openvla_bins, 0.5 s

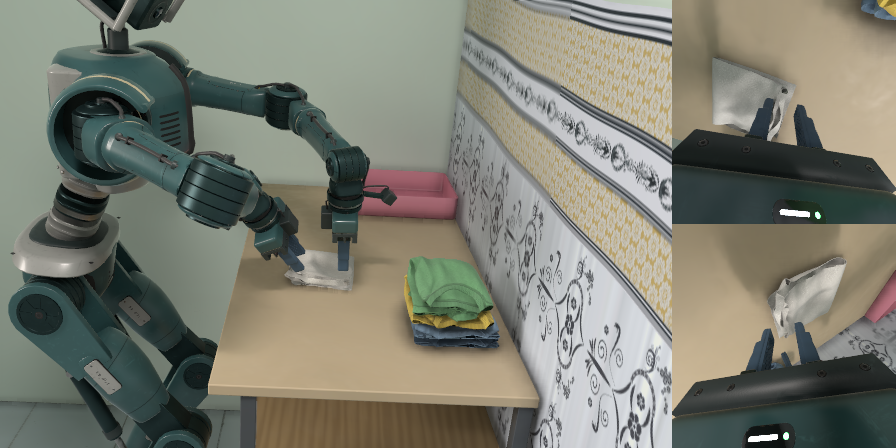R -75 66 1400, 45 61 65, 1 -73 68, 30. L 14 69 1410, -3 85 53, 0 53 -85, 30. Base. Camera 646, 6 -93 -37

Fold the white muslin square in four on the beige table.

128 125 121 125 127 131 80 126 119 135 122 128 129 77 128 128 128
